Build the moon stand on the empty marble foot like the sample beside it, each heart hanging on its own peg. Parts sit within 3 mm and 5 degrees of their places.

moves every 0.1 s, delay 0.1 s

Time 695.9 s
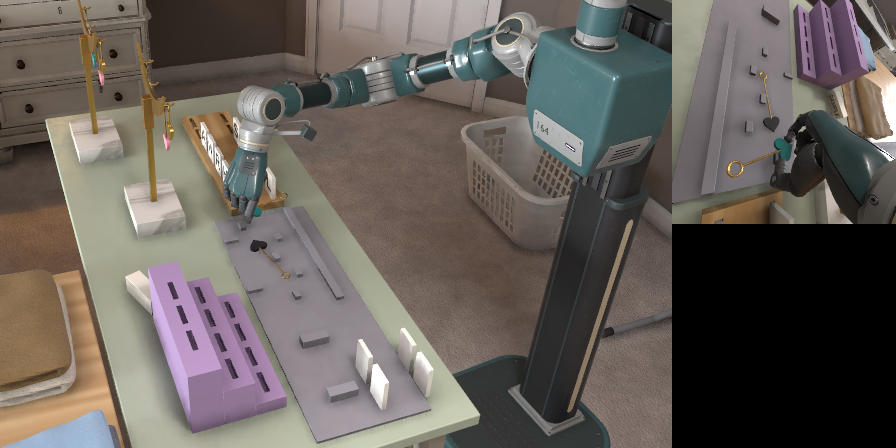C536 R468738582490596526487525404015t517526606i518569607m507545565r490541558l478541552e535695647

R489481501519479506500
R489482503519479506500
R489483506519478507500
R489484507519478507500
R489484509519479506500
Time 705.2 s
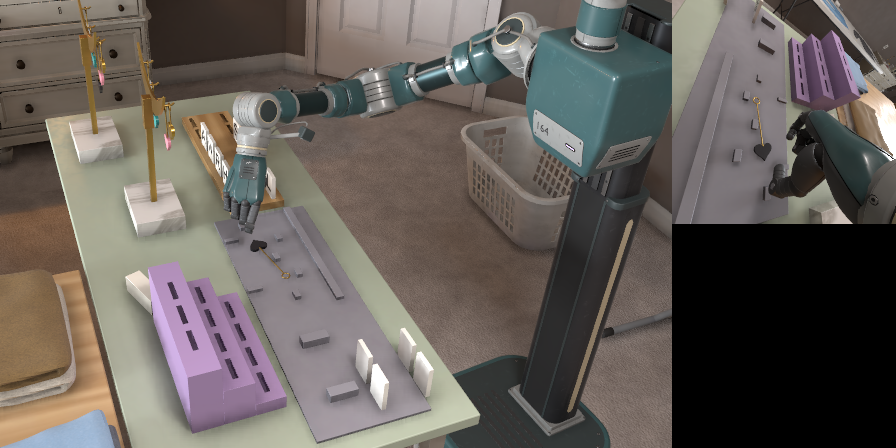C536 R471738569496600508489507401026t517518607i516575608m507544574r490540566l479539560e534700641

R503506498496504499500
hold
hold
hold
R501506499
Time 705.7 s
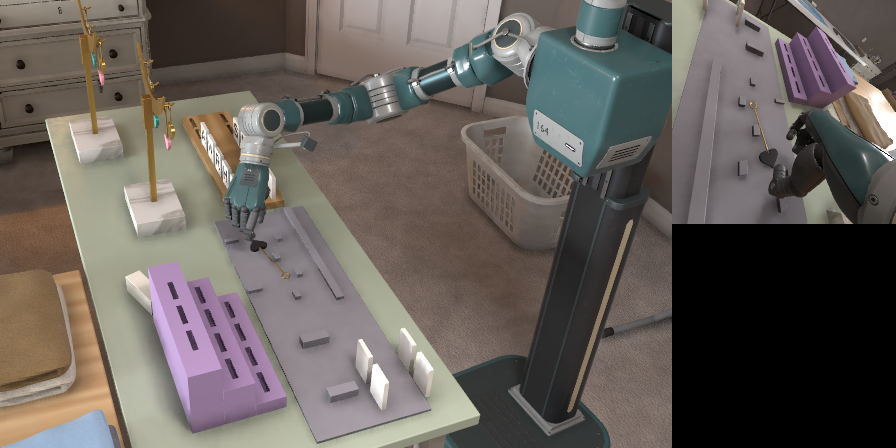C536 R472742568500600500481500402026t517518607i516575608m507544574r490540566l479539560e537703642

R501514499
R501522499
R501524500501499501500
R502519500
R502510500
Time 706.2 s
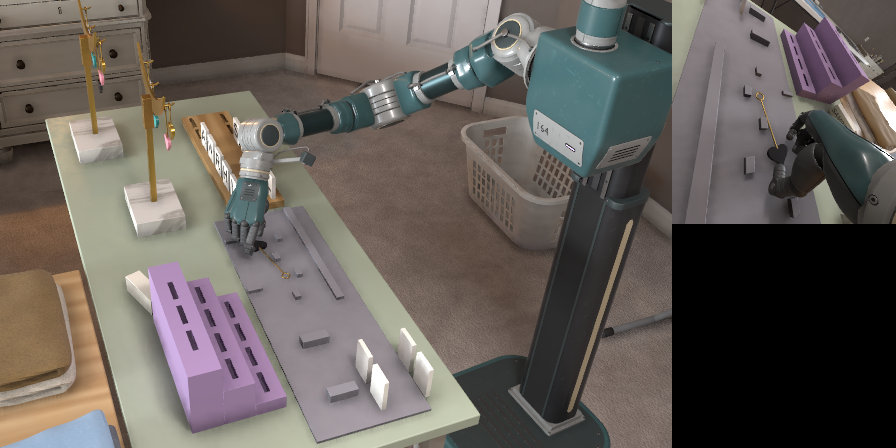C536 R472752568500600501482501402026t517518607i516575608m507544574r490540566l479539560e538705640

R501503500
hold
Ri500501500
Rt500503500i500498501
Rt501509500i501492501
Rt500508500i500496501
Rt500502499i500498499m500500499r500500499l500500499
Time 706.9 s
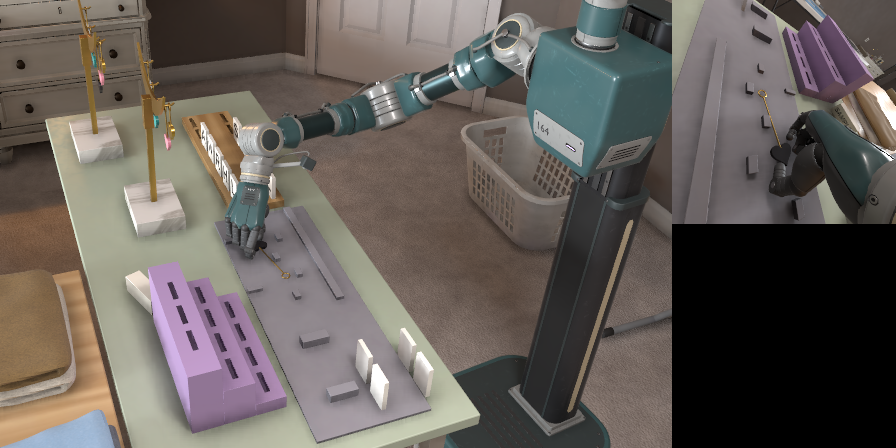C536 R472753568499600501482500402021t517521607i517572607m507544574r490540566l479539560e539706640

Rt500504498i501496498m500500497r500500497l500500497
Rt500505498i501494498l501500497
Rm500500497r500500497
Rt501507498i501493498m500500497r500500497l501501498
Rm500500497l500500498
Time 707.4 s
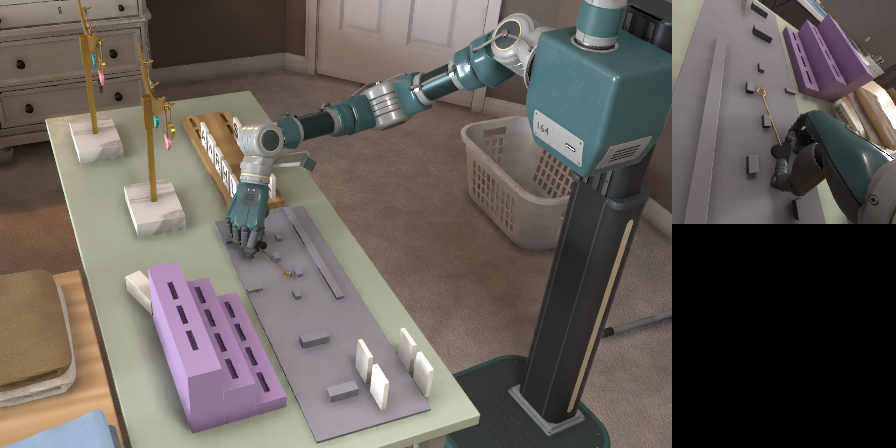C536 R472753568499600501482501402015t517526606i517569606m507544571r490540563l479539557e539706640

Rm500500497r500500497l500500498
Rm500500497r500500497l500500498
Rt501507498m500500497l500501498
R501498499
R501496499m500500497r500501498l500501498
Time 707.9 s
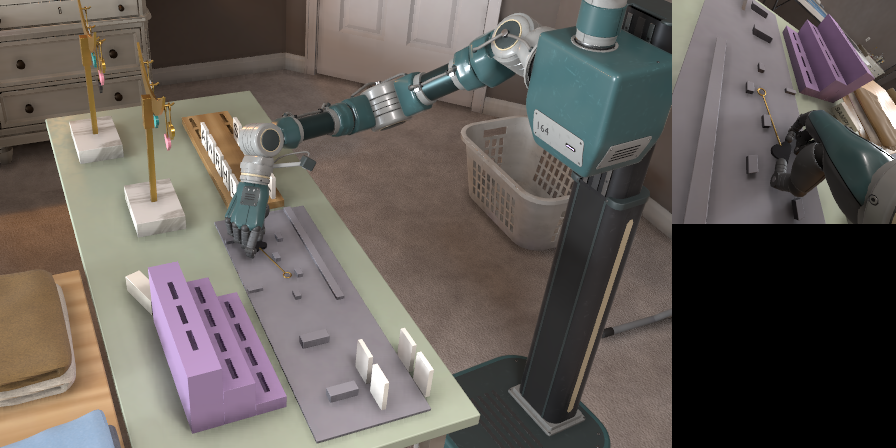C536 R472753568499600501482501402015t517526606i517569606m507544566r490540559l479540553e539706640

R501492499
R502489500
R504483501500502500500t500508497i501492498m500501499r499501499l500501499
R507478503500504500500e500491512
R515475507500507500500
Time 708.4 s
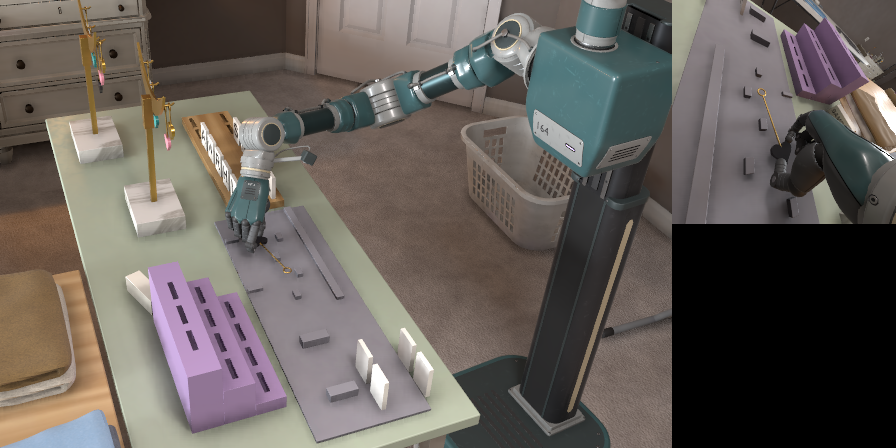C536 R472749568499600501481501402015t517526606i517568607m507544563r490541557l478541551e539705641

R524475511500510500500r500502499
R532484515500512500500
R536495516500513500500
R536507514500512500500
R530515511500511500500
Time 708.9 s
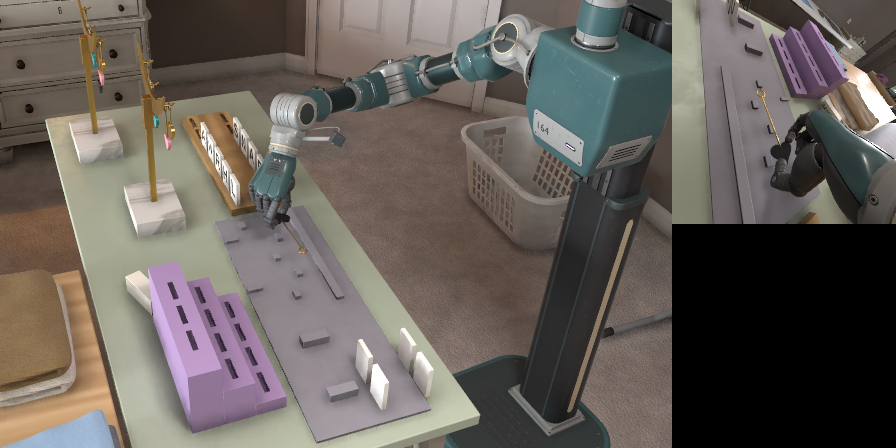C536 R485739575499600501463501407015t517526606i517568607m507545562r490543555l478542551e546700658

R520516507500508500500
R511512504
R505506501500501499500
hold
hold
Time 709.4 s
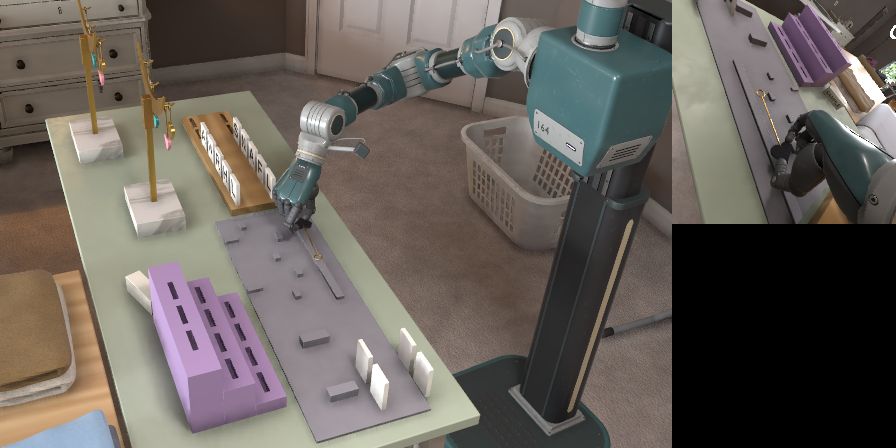C536 R494746579500600501452501412015t517526606i517568607m507545562r490543555l478542551e554699665

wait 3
R500500499
hold
hold
R501499500500500501500
hold
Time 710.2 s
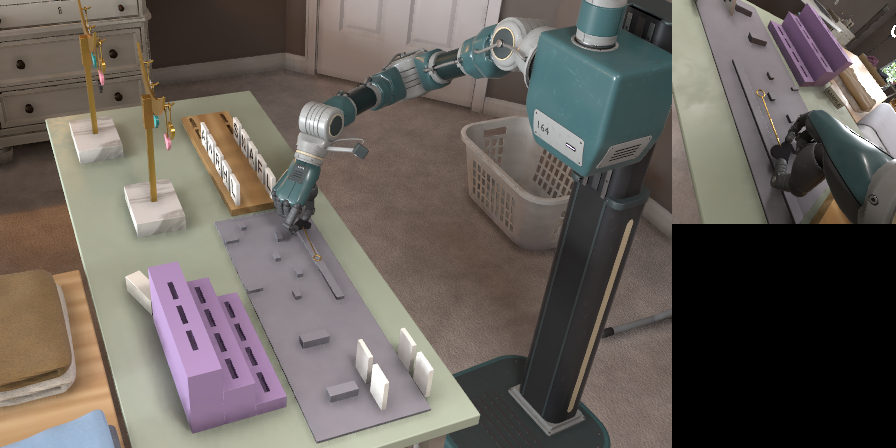C536 R494746578500600501452501412015t517526606i517568607m507545562r490543555l478542551e554699665

hold
R502502500500500499500
R502505500
R502508500499500498500
R502510500499500498500
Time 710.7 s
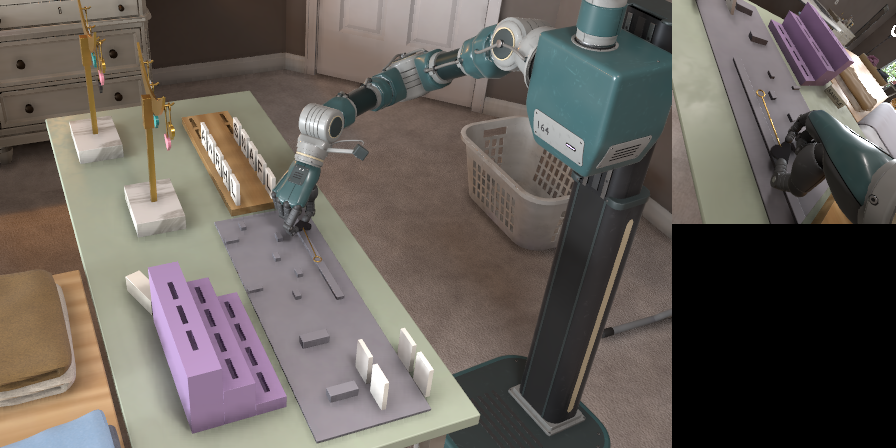C536 R494747579501600501452501412015t517526606i517568607m507545562r490543555l478542551e554700665

R502508500499500498500
R501505500t501506498i501494498
R501502500t500502499i500498499
Rt500499500i500501500
Rt500499500
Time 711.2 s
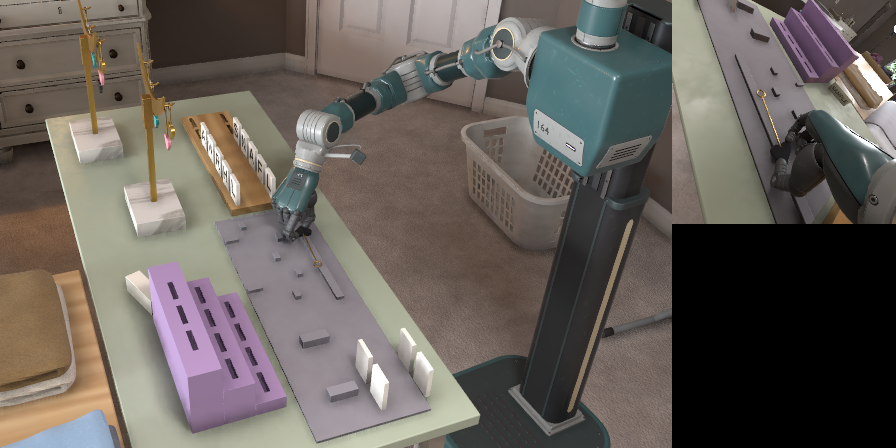C536 R494751579503600499452501412016t517526607i517568607m507545562r490543555l478542551e555701664

Rt500498500i500502500
Rt500497500i500503500
Rt499496500i499504500
Rm500499503r500498502l500499502
Rm500498507r500499503l500499503
Rt500499500m500499509r500498507l501498506
